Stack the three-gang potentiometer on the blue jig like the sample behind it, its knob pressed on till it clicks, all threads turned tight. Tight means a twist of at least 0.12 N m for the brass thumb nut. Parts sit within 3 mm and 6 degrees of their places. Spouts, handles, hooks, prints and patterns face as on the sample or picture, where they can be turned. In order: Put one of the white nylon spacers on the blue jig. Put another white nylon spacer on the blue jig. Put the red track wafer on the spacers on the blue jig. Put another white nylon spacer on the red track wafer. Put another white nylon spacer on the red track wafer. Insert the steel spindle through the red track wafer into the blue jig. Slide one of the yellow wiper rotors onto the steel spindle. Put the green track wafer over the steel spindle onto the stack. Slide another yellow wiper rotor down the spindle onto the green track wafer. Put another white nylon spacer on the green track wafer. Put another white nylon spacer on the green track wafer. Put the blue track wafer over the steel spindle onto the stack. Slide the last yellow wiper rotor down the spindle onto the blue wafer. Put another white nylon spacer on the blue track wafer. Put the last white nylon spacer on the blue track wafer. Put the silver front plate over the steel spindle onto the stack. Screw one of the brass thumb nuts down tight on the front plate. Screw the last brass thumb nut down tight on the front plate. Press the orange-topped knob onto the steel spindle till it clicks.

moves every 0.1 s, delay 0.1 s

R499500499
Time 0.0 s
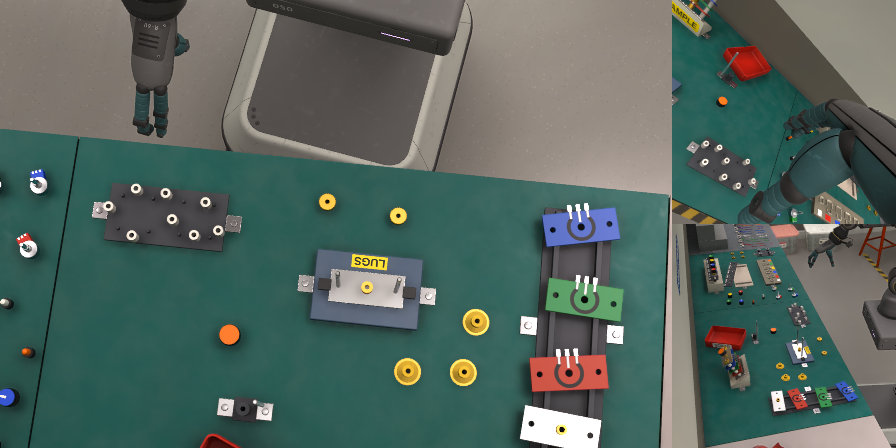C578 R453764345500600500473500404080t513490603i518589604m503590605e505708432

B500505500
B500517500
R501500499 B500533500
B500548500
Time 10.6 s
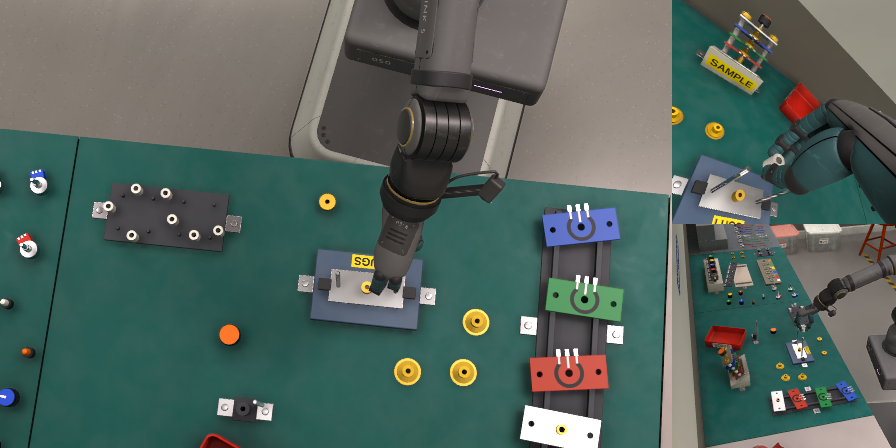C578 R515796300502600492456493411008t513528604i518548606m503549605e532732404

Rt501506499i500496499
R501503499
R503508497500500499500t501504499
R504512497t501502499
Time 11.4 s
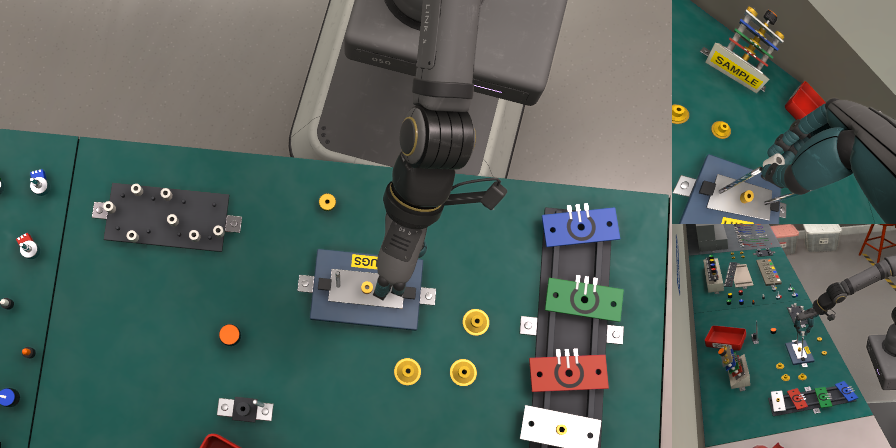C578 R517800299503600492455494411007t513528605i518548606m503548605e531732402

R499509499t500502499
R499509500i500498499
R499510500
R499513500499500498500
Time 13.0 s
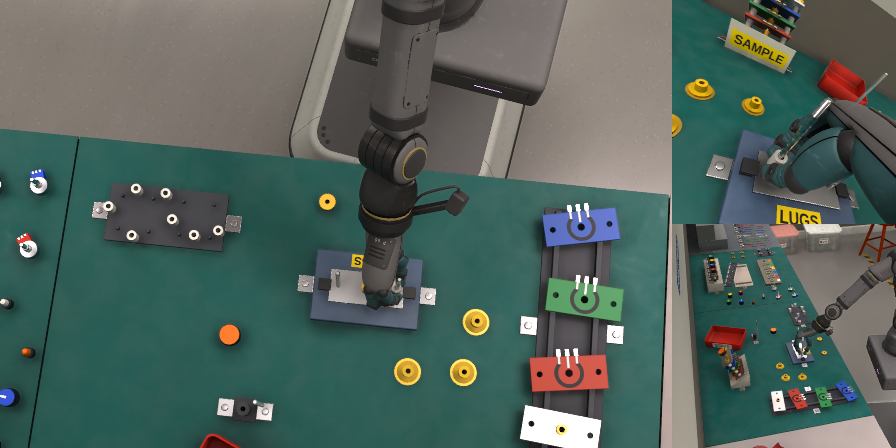C578 R517827299524595482456494411007t513528605i518547606m503548606e522735392

hold
R499501500i499499500
Rt499502500
hold
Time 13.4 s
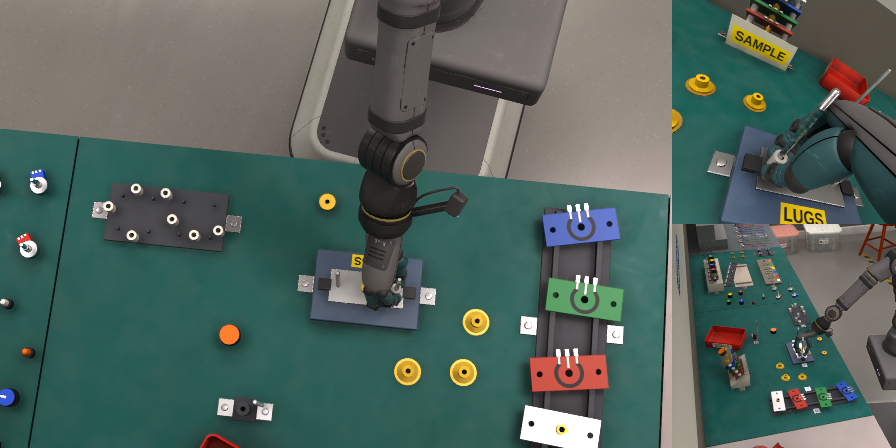C578 R517828299524595482456494411008t514528605i518548606m503548605e521735392

hold
R499500500t499501499
Rt500501500i500499500
Rt500499500i500501500
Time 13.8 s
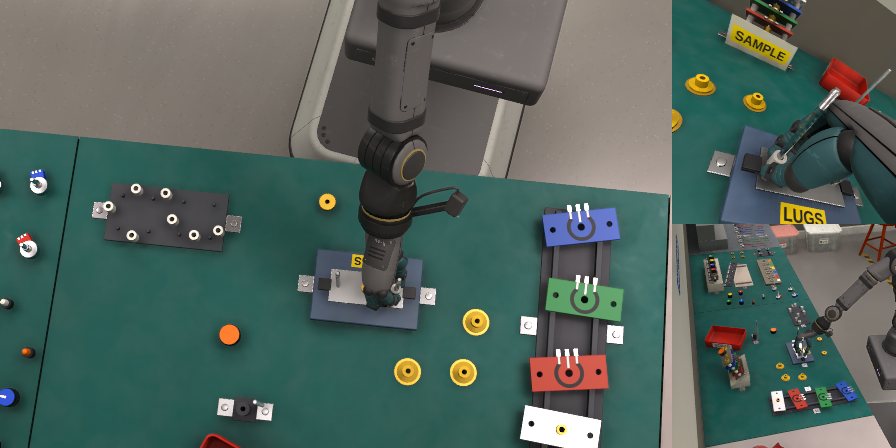C578 R516828299524595482456494411008t514527605i518548606m503548605e521735392

R499499500t500499500m500501500
R499495500t500498500i500502500m500503500
R500489499t500497500i500503500m500504500
R500479499t500495500i500505500m500505500
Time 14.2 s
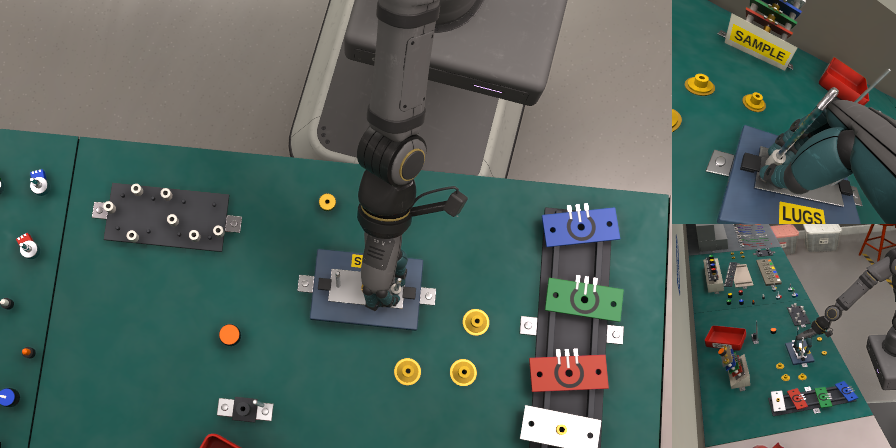C578 R516827299524595482456494411012t514525605i518550606m503550605e522735392

R500470499i500507499m500505500
R501465500502500503500t499498499i500505499m500504500
R502462500504500507500
R502463499507501512500t499501500
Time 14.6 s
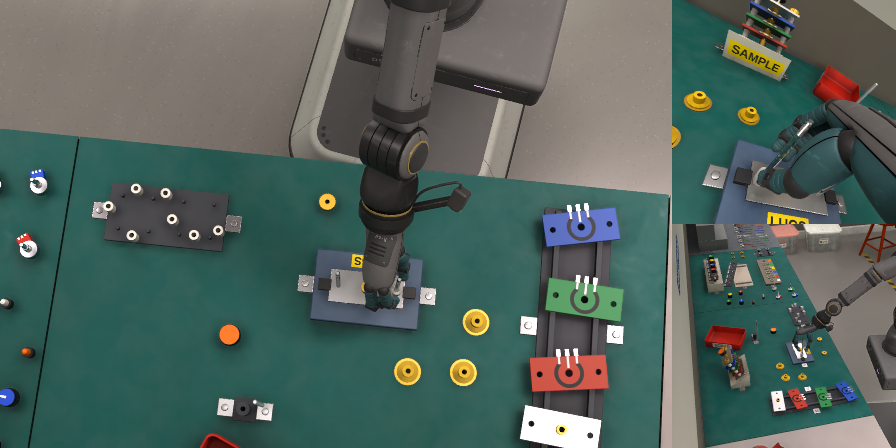C578 R517818299522596483456494410021t513522604i518556605m503555605e528733396

R501465499508502516500
R499470498507502516500
R498476498505502514500i500499500
hold
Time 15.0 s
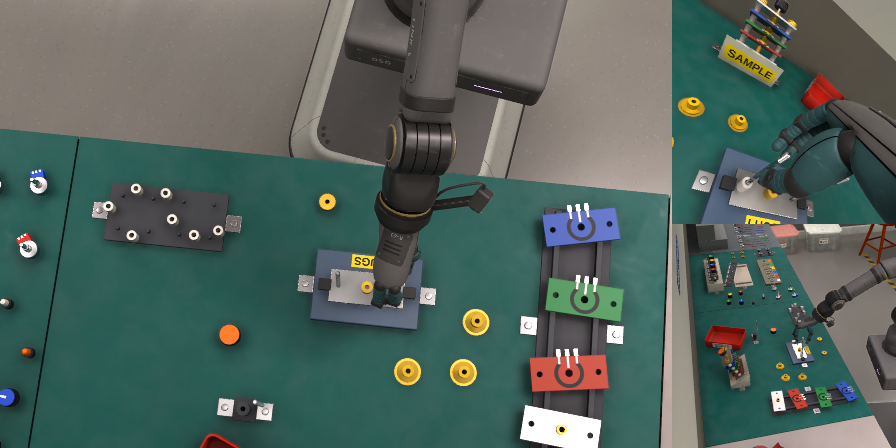C578 R517809299509599490456495410021t513523605i518556605m503556605e530732399

R499492499502501505500
hold
hold
hold
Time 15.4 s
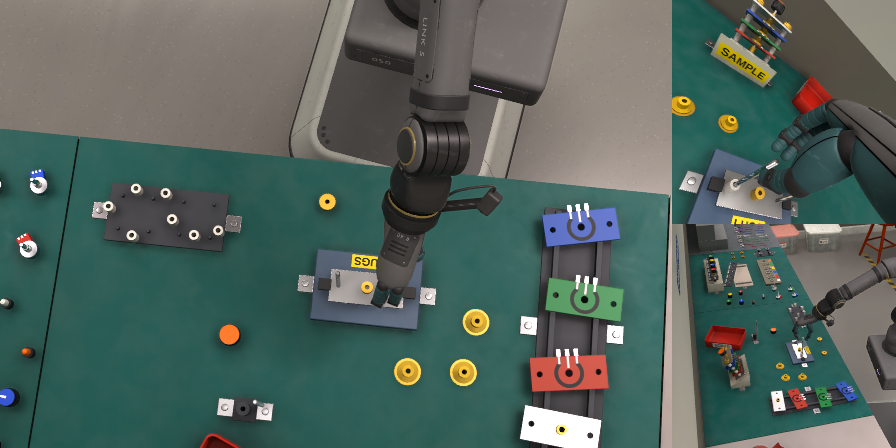C578 R517806299503600492456494411020t513523605i518555605m503556605e531732400

hold
R499500500
R499499500
hold
R498497501
R494489502
R487480504
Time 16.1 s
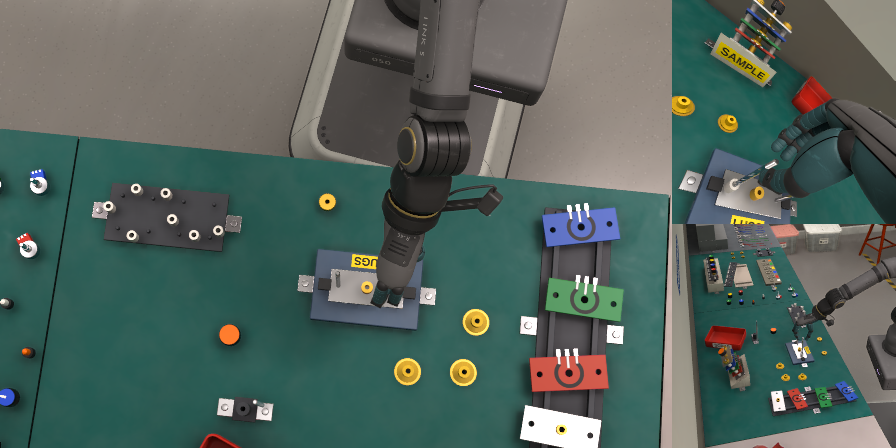C578 R516806299503600492456494411020t513523605i518555605m503556605e531732400

R469478508
R450482513
R434492518
R426500521
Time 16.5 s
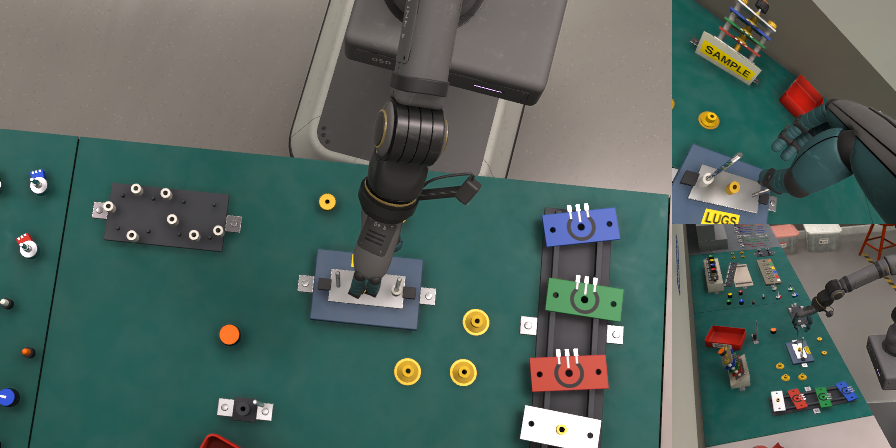C578 R508801302503600492455494411020t513523605i518555605m503556605e531732403

R423507522499499500500
R423513522
R423517521
R424521521
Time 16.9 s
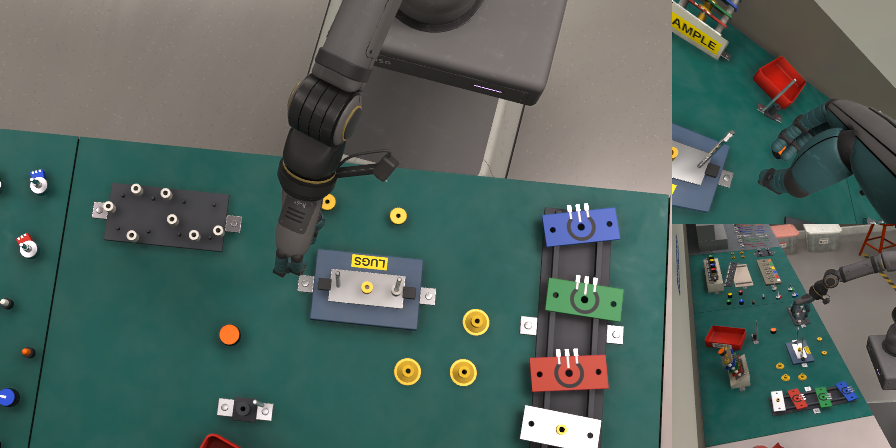C578 R483803309504600492456494410020t513523605i518555605m503556605e527732401

R425525521
R428529521
R433534519
R440538517
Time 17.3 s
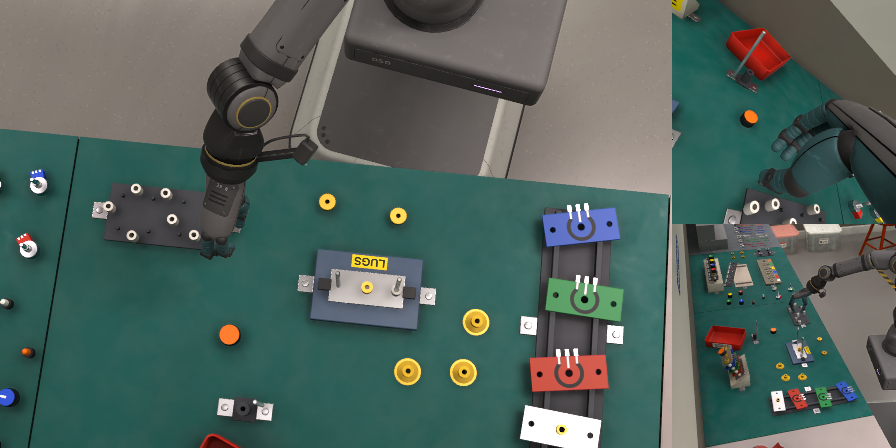C578 R461811315504600492456494410020t513523605i518555605m503556605e520735394

R454539513499499501500
R469536509
R483526505
hold
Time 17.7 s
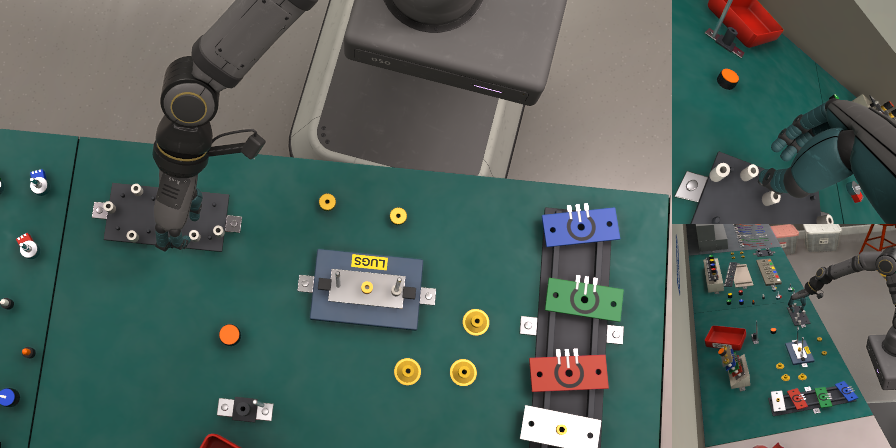C578 R449822319504600491457493410020t513523605i518555605m503556605e511739388

hold
hold
hold
hold
hold
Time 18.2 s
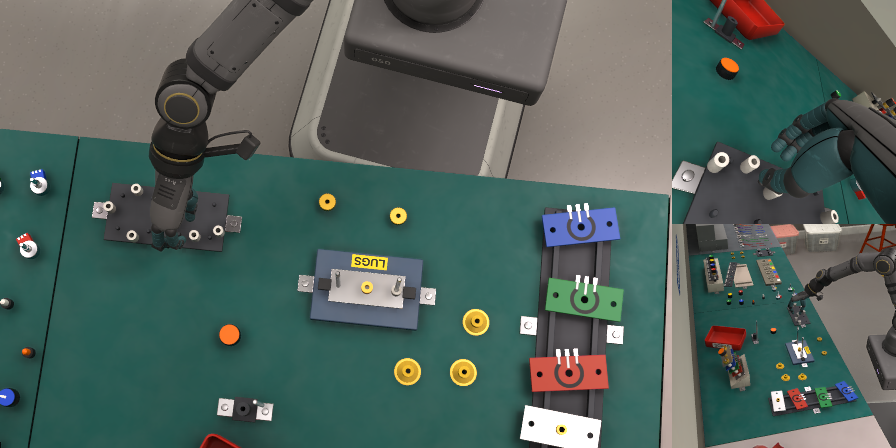C578 R449824319503600491457493410020t513523605i518555605m503556605e510739388

hold
R501499500
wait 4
R503503498
R506507497
R508511496
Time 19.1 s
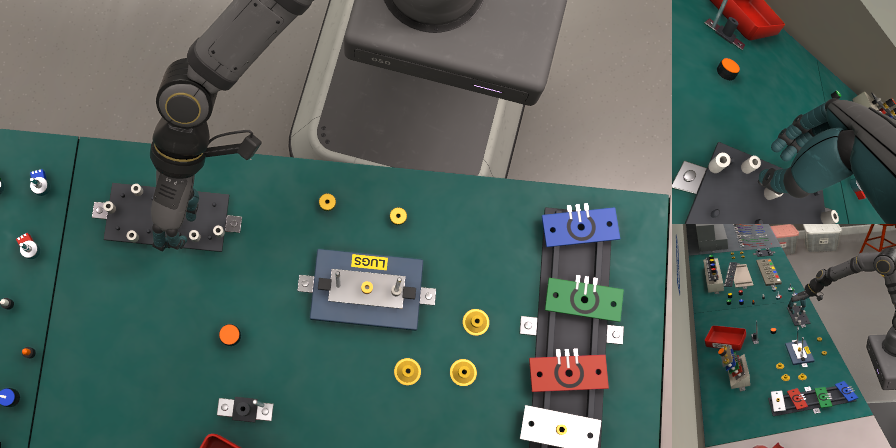C578 R449824319503600491457493410020t513523605i518555605m503556605e510739388

R507514497
R504514498
R502514499
R501510499
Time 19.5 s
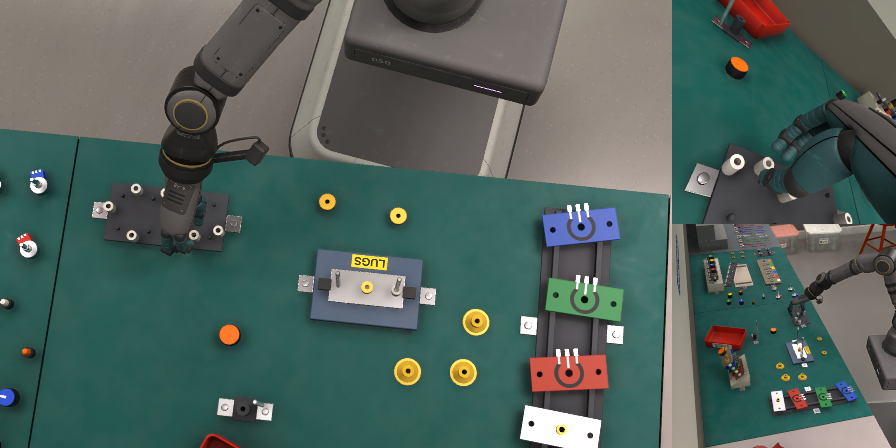C578 R451828318503600491457493410020t513523605i518555605m503556605e509740387

R500507499
R499504500
hold
hold
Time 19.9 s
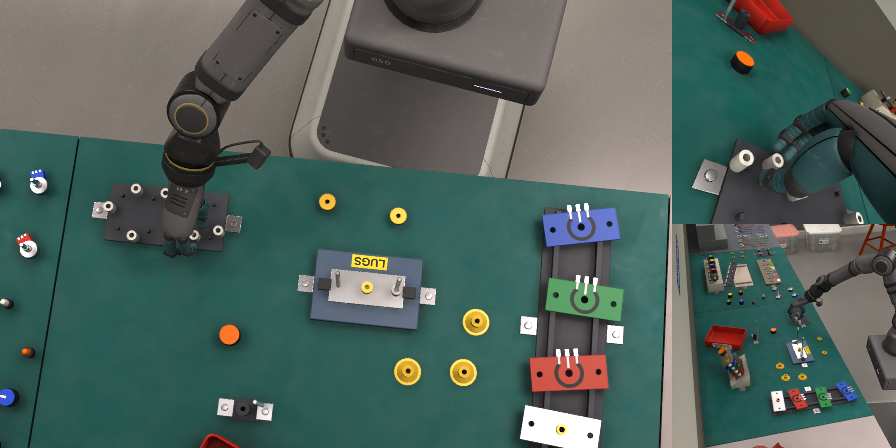C578 R451830318503600491457493410020t513523605i518555605m503556605e508740387

hold
hold
Rt500506500i500496500m500495500
hold
Rt500506500i500495500m500495500
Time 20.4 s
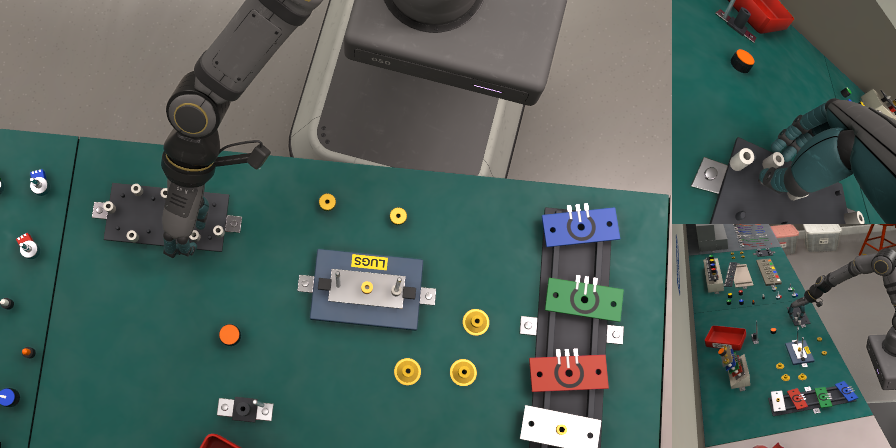C578 R451830318503600491457493410013t513526605i518553605m503553605e508740387

Rt500503499i500499500m500499500
Rt500507498i500496499m500498499
Rt501511497i500493498m500497499
R500496500t501511497m500496499
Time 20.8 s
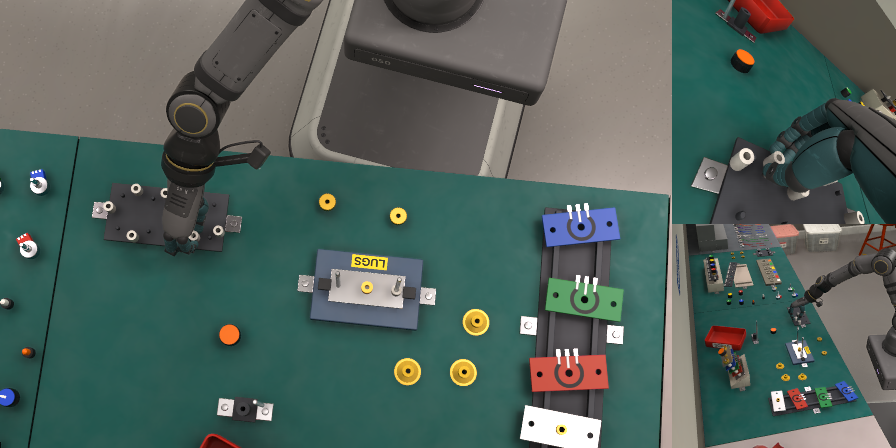C578 R451830318503600491457493410007t512531604i518551605m503550605e508740387

R500488500i499492498m500497499
R505476498500497500500t501508497i499493498
R513464495500492500500t501506498i499494498
R526456490500486500500t501504499i500496499m500499500
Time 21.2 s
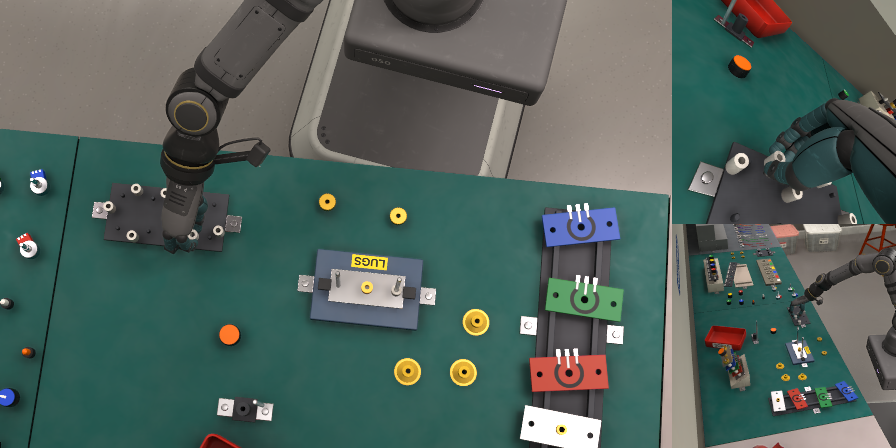C578 R451826318503600491458493410006t512531604i518551606m503549605e509740387

R538454486501480501500t501503499i500497499m501500500
R549455482501477501500t501502499
R555458480501475501500
R559460479500475500500t500502499i500498499
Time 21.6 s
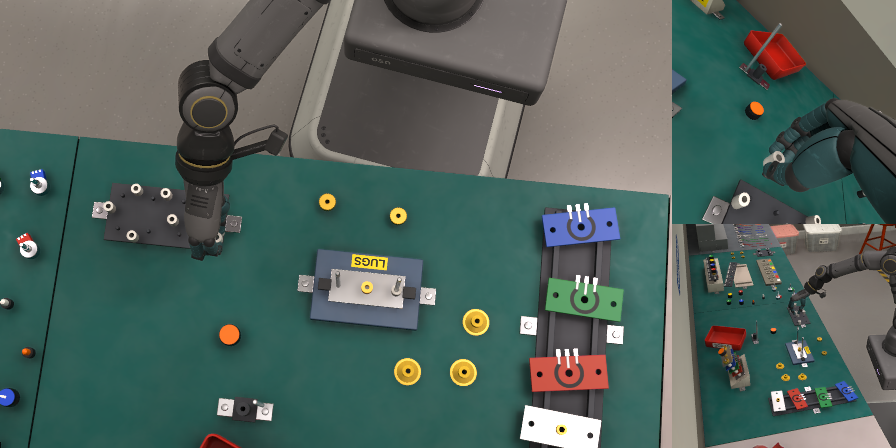C578 R465811313504600492479493402007t513530604i518551605m504549605e517736392

R561463478500475500500t501505499i500496499m499500500
R562466478500475500500t501508498i500494498m499499499
R561469478500475500500t501510497i499493497m500498499
R557474479500477500500t501508497
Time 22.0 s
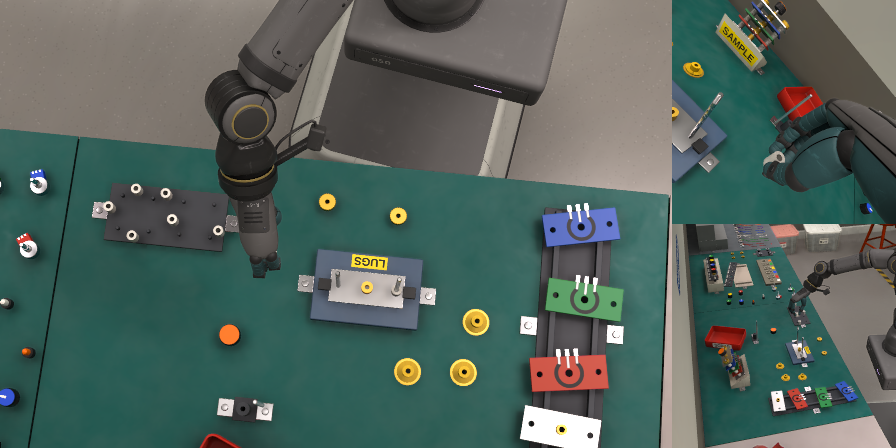C578 R483801306506600493505493400005t513531604i518550605m503549604e522734395

R549481482500480500500t501507498i499494498
R537489486500486500500
R522495492500491500500t501509497i500493498
R511498496
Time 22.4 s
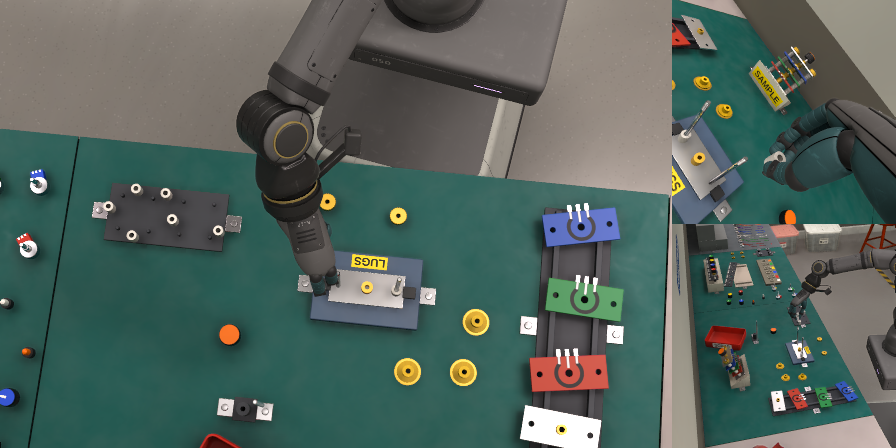C578 R495796302506600494522493403005t513531604i518550605m504548604e523734394

Rt500508498
Rt500507498
Ri499494498
R499500500t500506498i499495499m500499500
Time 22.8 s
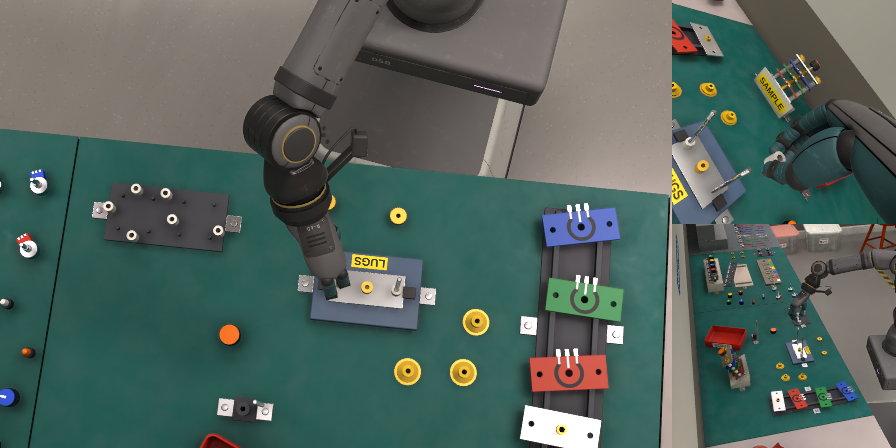C578 R497796301506600495524493403005t513531604i518550605m504548604e523734394

Rt500505499i499496499
Rt500504499i500496499
R498500500t500503499i500497499m500499500
Rt500502499m500501500
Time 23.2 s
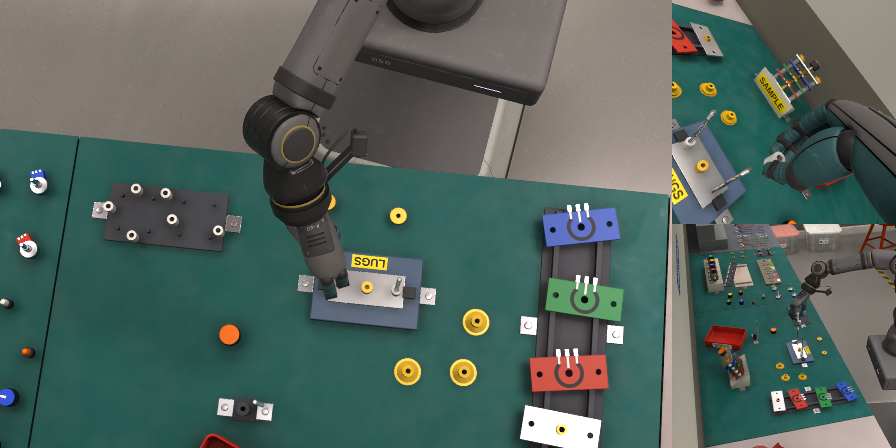C578 R497796301506600495524493403006t513531605i518550605m504549605e523734394

Ri500498499
Rt500501499
Rt500502499
Rt500504499i499497499m500499500
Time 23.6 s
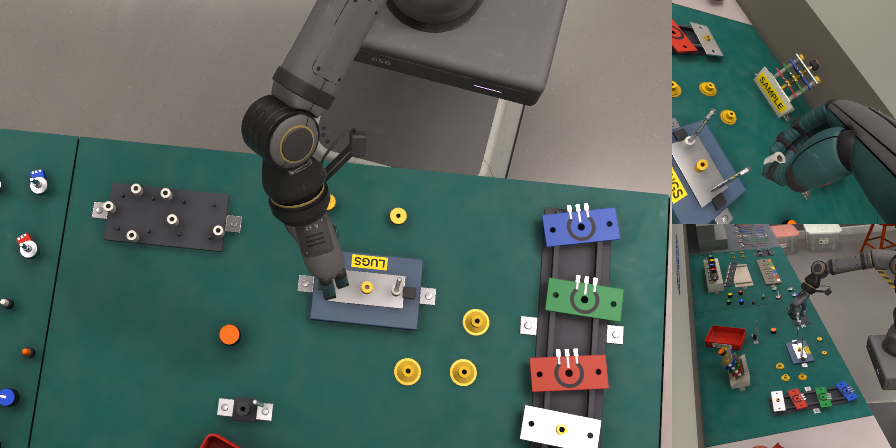C578 R497796301506600495524493403007t513530604i518550605m504549605e523734394

Rt500505499i499496499
R500501500
R502505501t501506498i500495498m500498499
R505510502501500501500
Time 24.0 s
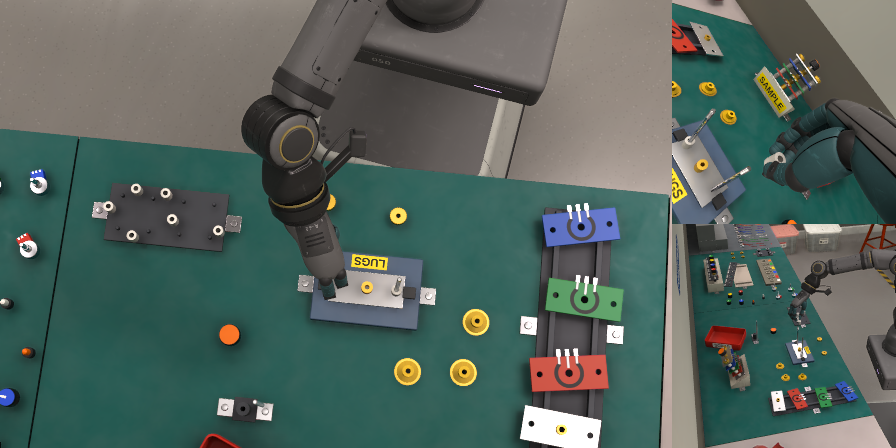C578 R497796301506600495524493403006t513530604i518550605m504549605e523734394

R505513502t501505499i500496499
R504515501m500499500
R502513500t500506499
R501512500t500506498i499495498
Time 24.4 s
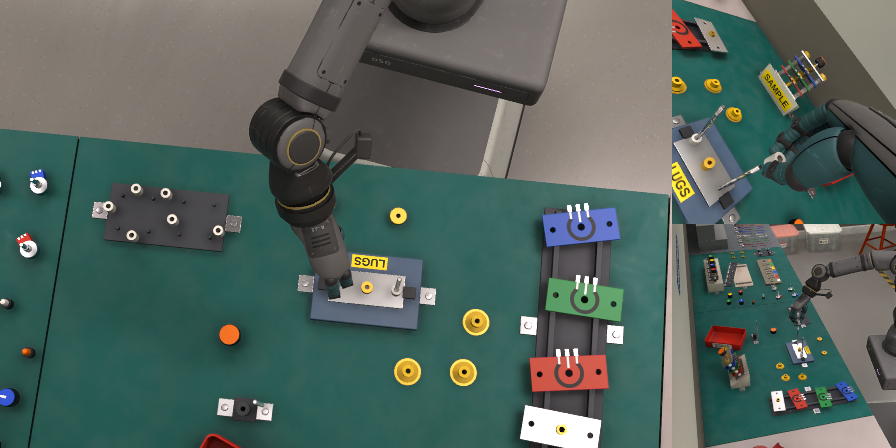C578 R498800302506600495524494403006t513531604i518550605m503549605e523734394

R500509500t500504499i500496499
R500509500t500503499i500497499
R499510500t500503499
R500511500500500499500t500502499i500498499
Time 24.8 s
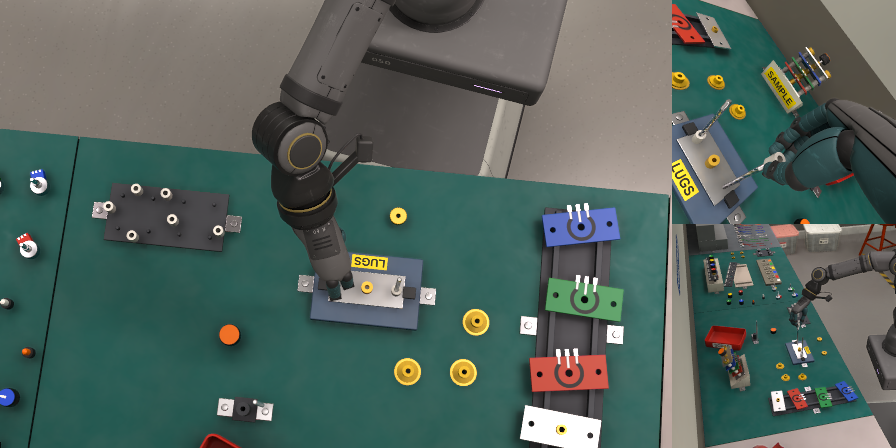C578 R498803302506600495524494403006t513530605i518550605m503549605e523734393

R499515499501500497500
R498519499502500493500m500500499
R497527499504499486500t500504499
R496533499505499479500t500506498i499496499m500499499
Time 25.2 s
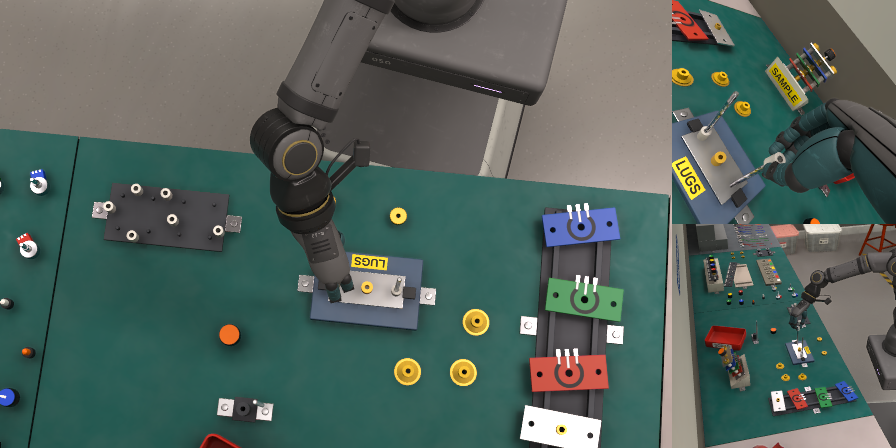C578 R498808302511599497524494403007t513530604i518550605m503549604e521735390

R496538499505499480500t501508498i499495499m500498500
R497539499504499484500t501509497i499494498m500497499
R498537500
R498534500t500507498m500498499
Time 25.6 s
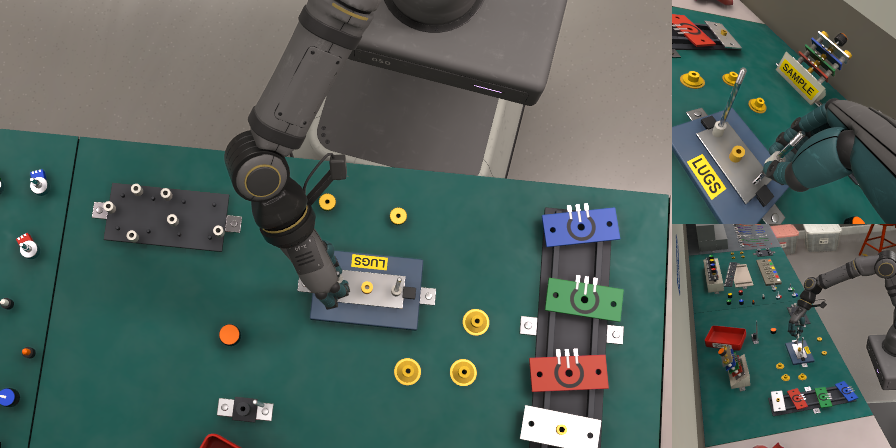C578 R498820301529596502524495403005t513531604i518550605m503548604e514740382

R499528500t500506499m500499500
R499522500
R499514500i500496499
Rt499504498i500497499
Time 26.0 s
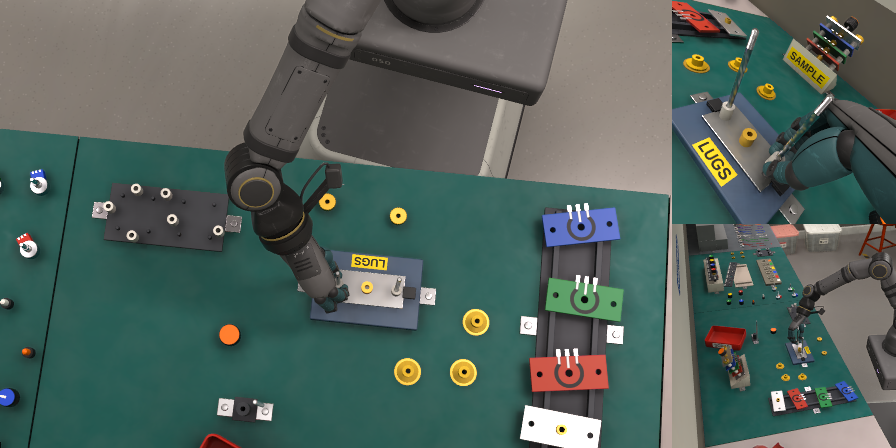C578 R498827302530595502524494403005t513531605i518550605m503548605e511742380

Rt499503499
Rt499502499i500497499m501500500
Ri500498499
Rt499502499
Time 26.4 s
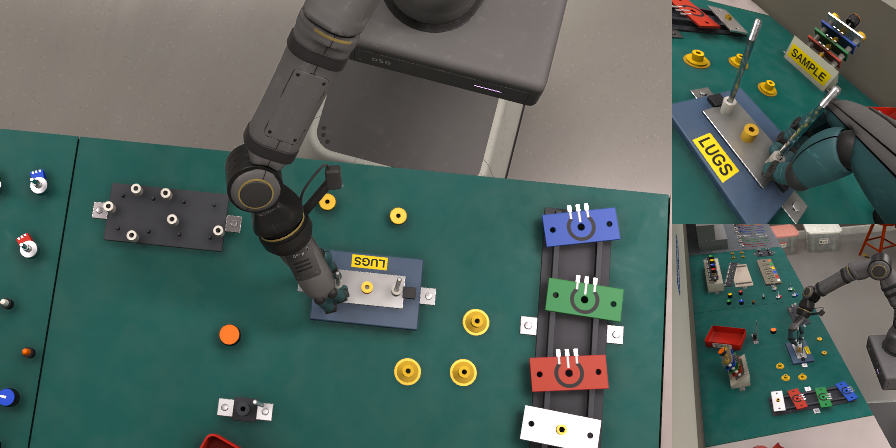C578 R498828301530595502524494403006t513530604i518550605m504549605e511743379

Ri500498500
R500500500t500501500i500499500
R500499500t500499500i499500500
Ri500501500m500501500
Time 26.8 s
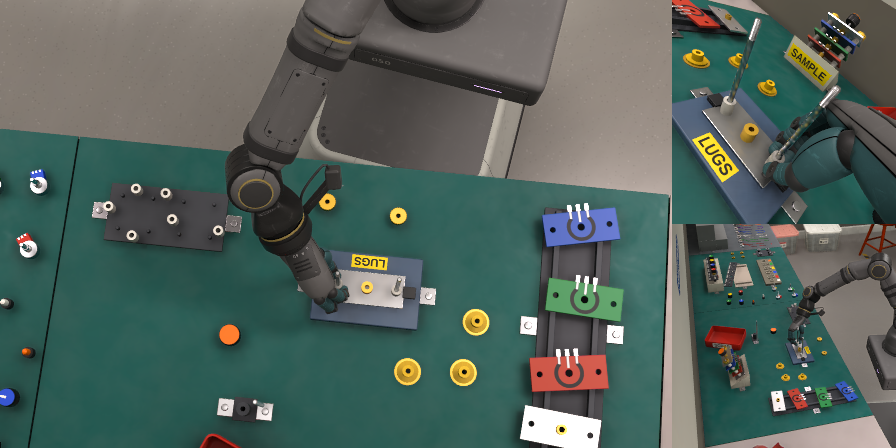C578 R498828301530595502524494403007t513530605i518551605m504549605e511743379

R500496500t500498500i500502500m500503500
R500483500t500497500i500503500m500504500
R500466500t500493500i500506500m500507500
R500447500t500488500i500511500m499511501
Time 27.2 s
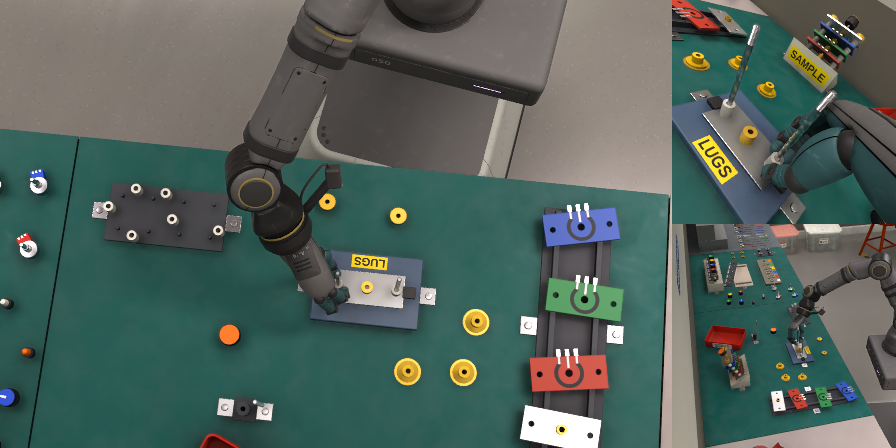C578 R498824301530595502524494403014t513526604i518554605m504553605e512742381

R501436499t500484500i500515500m499515501
R510434496500502500500t499482500i500518500m500518501
R522440492500504501500t499485500i500514500m500515500
R540457487500506502500i500508500
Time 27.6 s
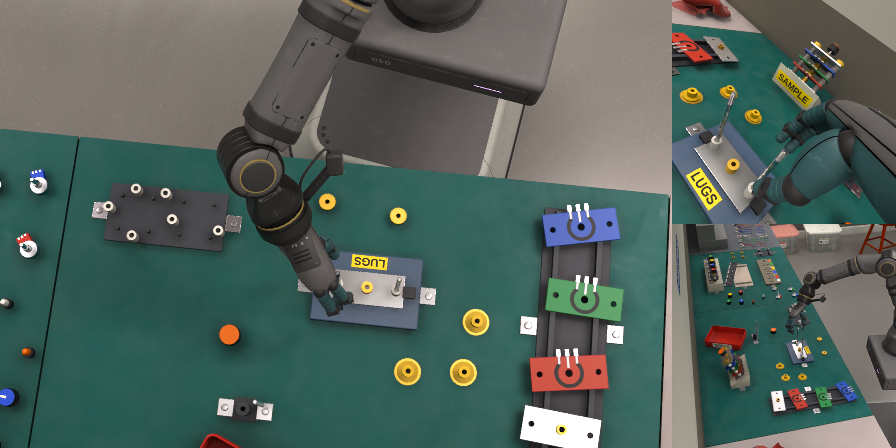C578 R499808301530595502523494403047t513510605i518571606m503569606e516739385

R555474481501508503500
R565490478501509503500
R569499476501510503500
R571505475500510503500
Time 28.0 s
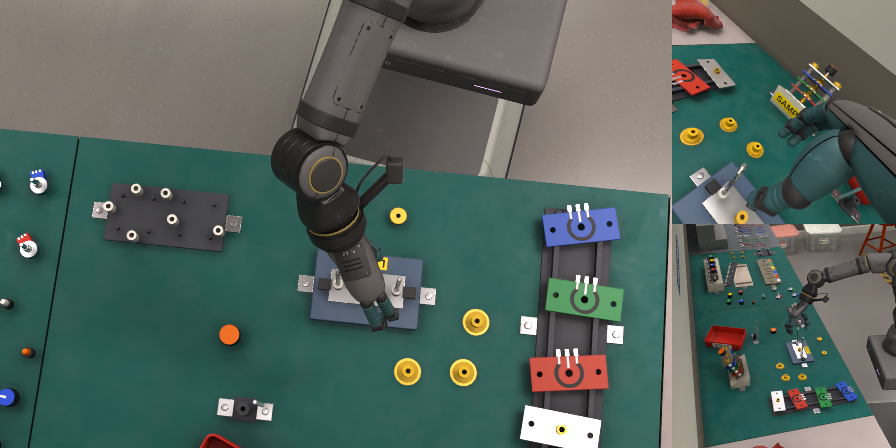C578 R514800295527596500516496401060t512503605i518576606m503576605e522735390

R571509475500510503500
R572511475500509504500
R571514475500509503500
R571516476500509503500
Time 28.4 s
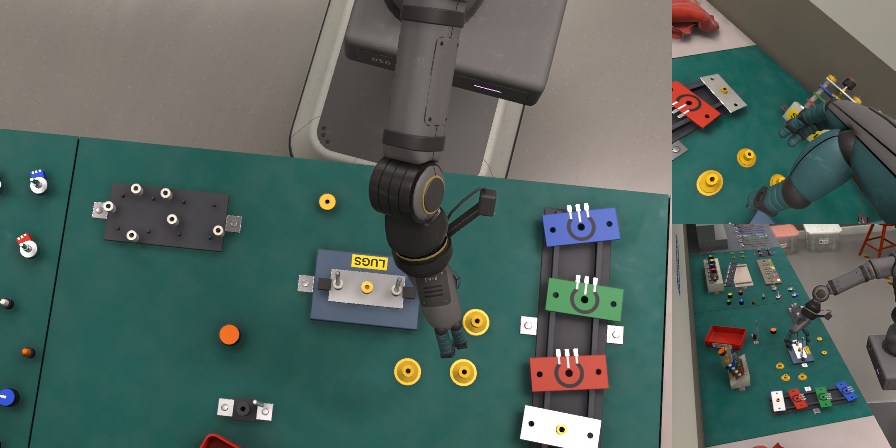C578 R535803288523597499506497400060t512503605i518576606m503576605e528735389

R570519476500510503500
R569522476500510503500
R567525476500510503500
R561529479500510503500
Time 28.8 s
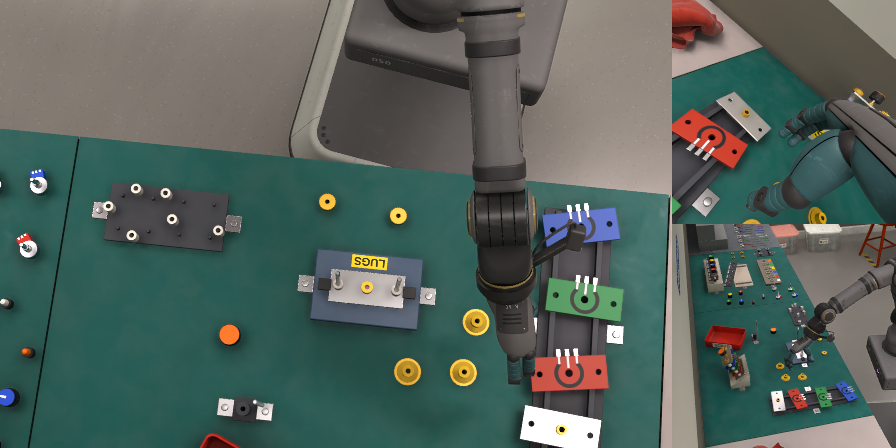C578 R558809279519598498495498400060t512503605i518576606m503576605e537739380

R553532482501509503500
R540533487501508503500
R527531491500506502500
R515522495500504501500
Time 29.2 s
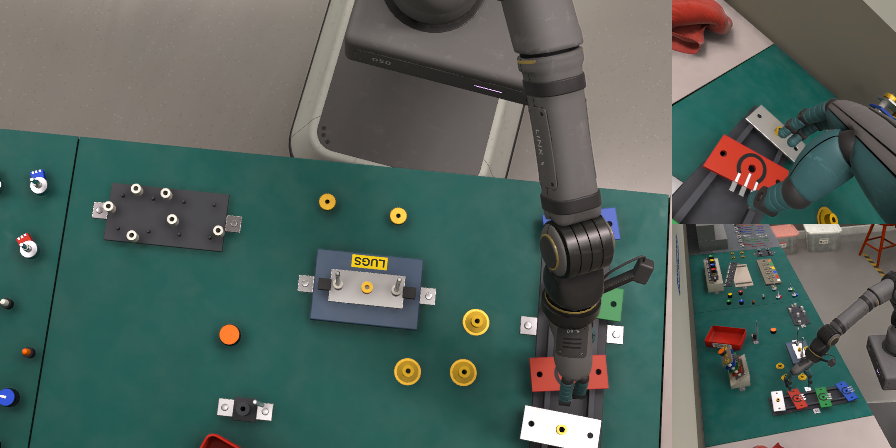C578 R572819274516599497487499401060t512503605i518576606m503576605e548745373

R507513498
hold
hold
hold
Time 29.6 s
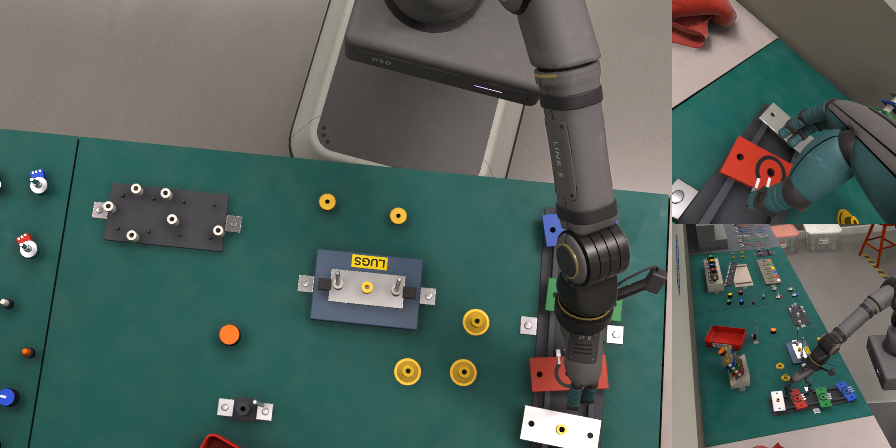C578 R574823274515599497485499401060t512503605i518576606m503576605e550747372

hold
R499503499
R499507499
R499512499
R499514500
R499515500
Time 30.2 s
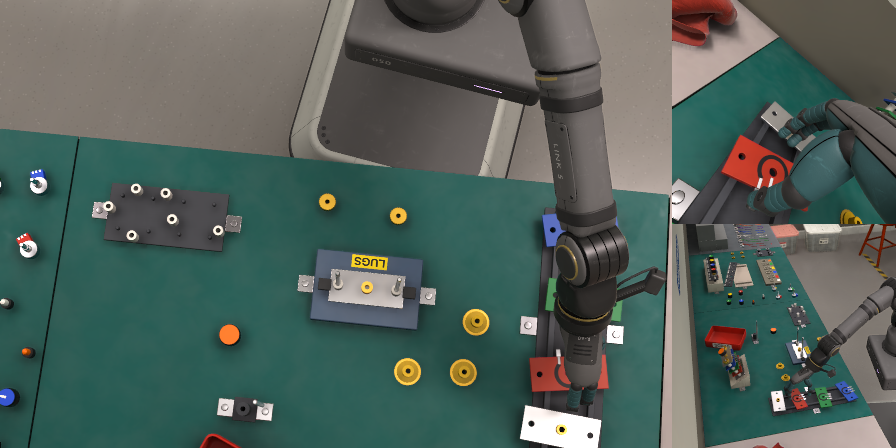C578 R574825274515599497485499401060t512503605i518576606m503576605e551748371

R499514500
R500511499
R501508499
R502505498
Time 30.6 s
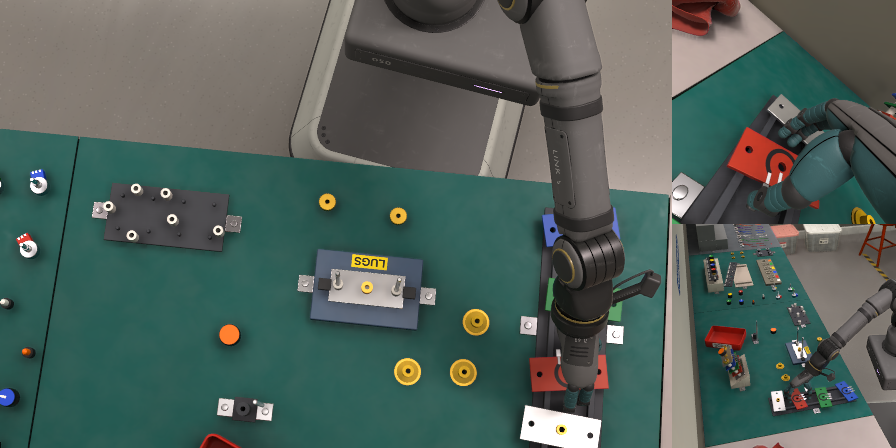C578 R574829273515599497485499401060t512503605i518576606m503576605e552749370

R502502498
hold
R501499499
hold
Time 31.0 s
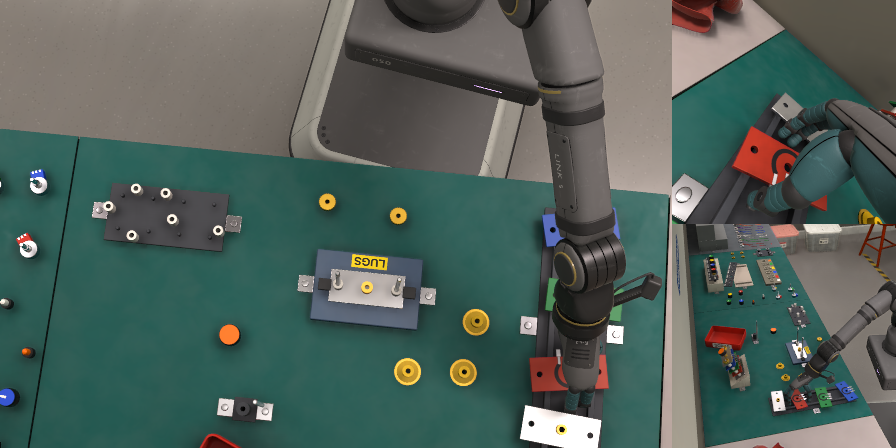C578 R575830273515599497485499401060t512503605i518576606m503576605e552750369

hold
hold
hold
Rt500505500i500496500m500494500
Rt500511500i500490500m500489500
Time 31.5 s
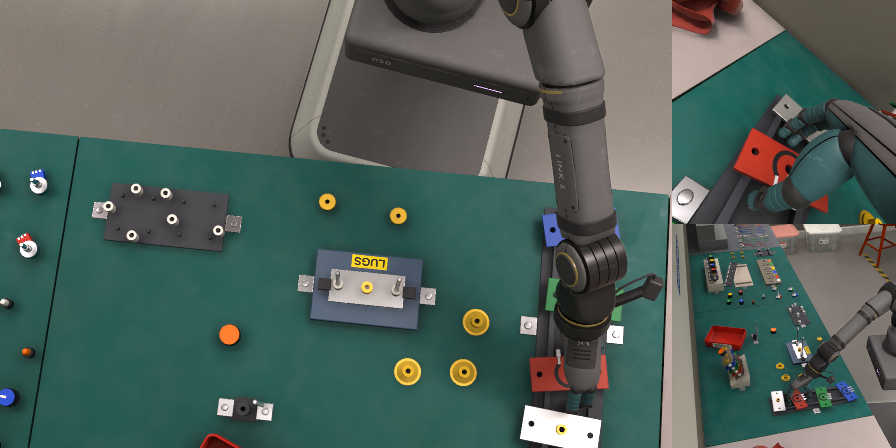C578 R576830273515599497485499401058t512504605i518575606m503575605e552750369

Rt500512500i500489500m500488500
Rt500505500i500491500m500495500
Rt500498500m500500499
Rt500502499i500499499m500498499
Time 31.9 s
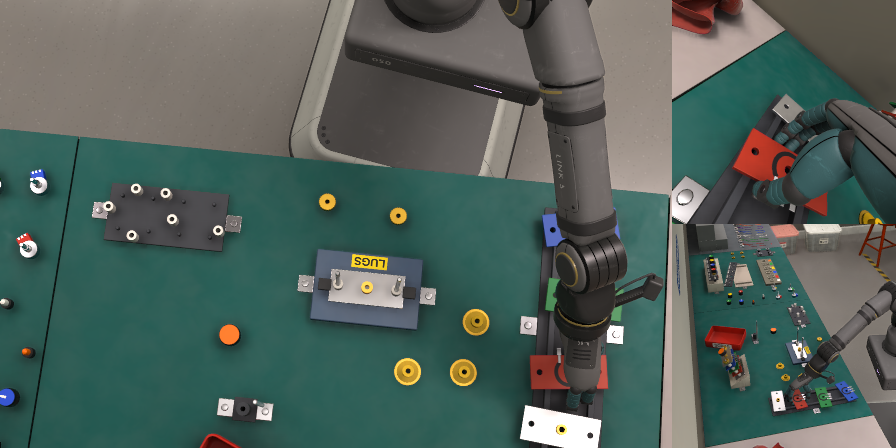C578 R576830273515599497485499401042t512511605i518564606m503567606e552750369

Rt501508499i499498499m500497499
Rt501512498i499496499m500496499
R498495500t501510499
R497487500t500511499i500493499m500494499
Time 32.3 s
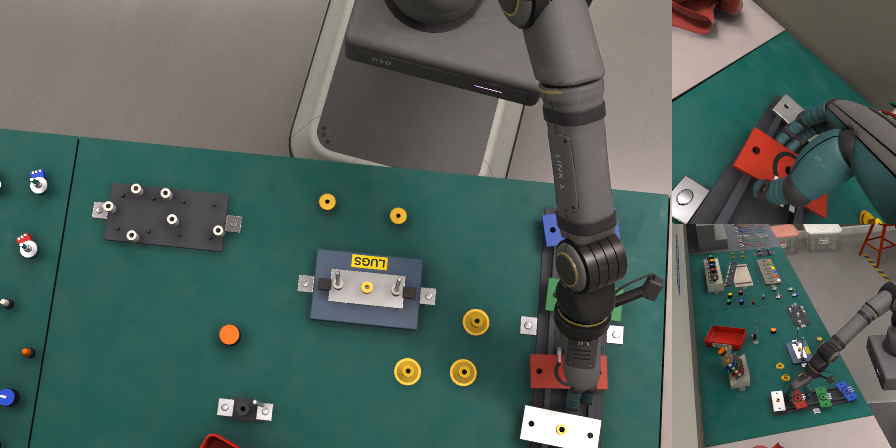C578 R575830273515599497485499401040t513513604i517564605m503566605e552750369

R492475503
R482462506500501501500
R469456511500503501500
R455454516500504501500
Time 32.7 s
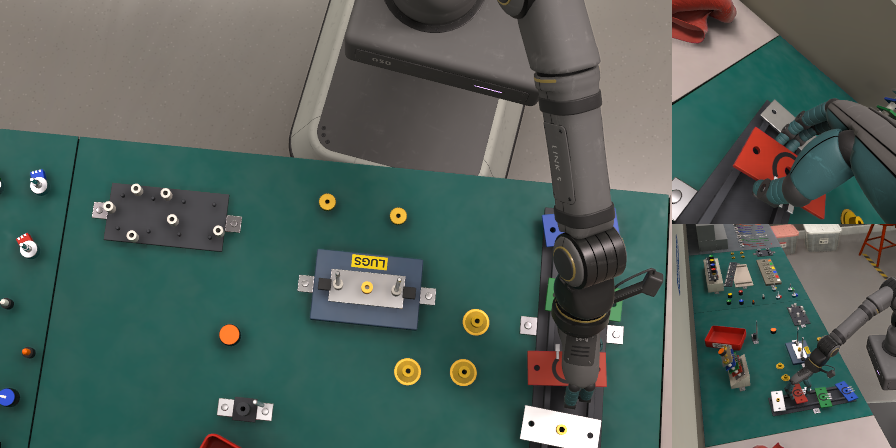C578 R572821274515599496484499401039t513512604i518563605m503565605e549746373

R445459519500504501500
R438463522501504501500
R434468523501504501500
R432472524501505501500
